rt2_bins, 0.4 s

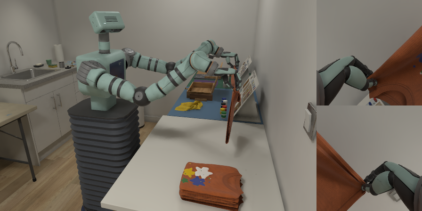R 742 -218 394, 45 0 -89, 89 -1 45, 0, tips 13 29 105, 18 41 105, 2 41 105. L 746 220 394, 45 0 -89, -89 1 -45, 0, tips 13 -28 105, 18 -41 105, 4 -38 106. Base. Camera 707 -1239 690, -27 90 -35, 96 28 -3

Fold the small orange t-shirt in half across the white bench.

0 117 128 120 127 129 128 255 128 128 128 128 128 128 128 128 128 117 129 120 128 128 128 254 128 128 128 128 128 128 128 128 128 128 128 128
